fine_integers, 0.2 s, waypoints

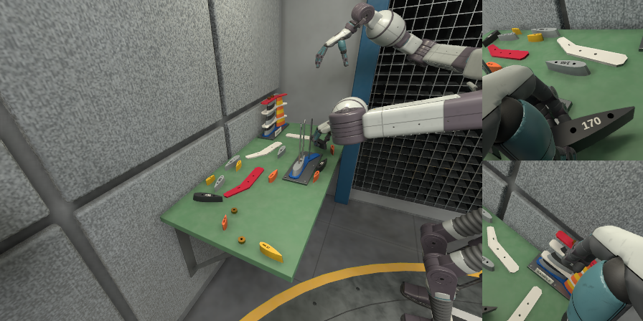R 712 -358 1266, -1 1 -100, 99 17 0, 119, tips 22 -14 152, 34 130 154, 9 130 154. L 693 -197 865, 20 -20 -96, -70 -71 0, 29, tips 21 -35 153, 33 -84 154, 9 -84 154. Base. Camera 462 1007 1422, 48 -73 -49, -85 -51 -8
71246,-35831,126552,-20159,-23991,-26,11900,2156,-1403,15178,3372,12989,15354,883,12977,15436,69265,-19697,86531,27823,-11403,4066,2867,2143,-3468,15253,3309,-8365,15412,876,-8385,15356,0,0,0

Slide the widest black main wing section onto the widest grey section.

71201,-35794,126589,-20165,-23995,-21,11900,2145,-1403,15183,3361,12927,15393,888,12993,15435,69524,-18781,92058,27356,-12368,3938,1399,2526,-6769,14057,3124,-6598,14900,799,-6879,14787,9,-13,2
